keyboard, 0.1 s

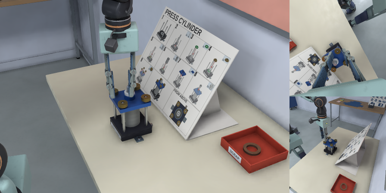R -70 499 826, 0 100 0, -99 0 -12, 37. Base. Camera 1474, -1 54 84, 100 1 0

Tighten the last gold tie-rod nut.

> a5 r10 s4 q6
